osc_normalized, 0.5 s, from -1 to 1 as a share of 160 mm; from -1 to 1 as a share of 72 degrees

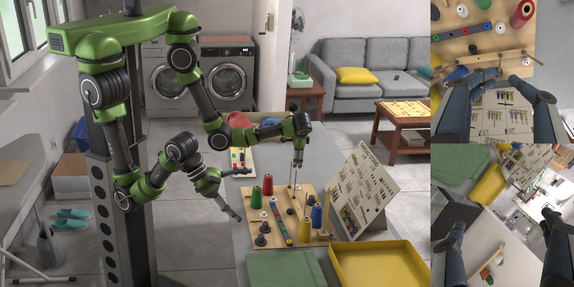R 541 -169 1230, 62 61 -50, -20 73 65, 126, tips 0 -75 146, 12 74 147, -12 74 147. L 498 481 1007, 0 1 -100, -36 93 1, 20, tips 0 19 146, 12 -18 146, -12 -18 147. Base. Camera 1007 -1124 1932, -45 77 -45, 87 50 0

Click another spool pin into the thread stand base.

[-0.002, 0.000, 0.001, 0.000, 0.000, 0.000, -1.00, 0.000, 0.000, 0.000, 0.000, 0.000, 0.000, 0.000, 0.000, 0.000, 0.021, -0.009, -0.025, -0.003, 0.001, 0.005, 0.68, 0.000, 0.000, 0.000, 0.000, 0.000, 0.000, 0.000, 0.000, 0.000, 0.000, 0.000, 0.000]
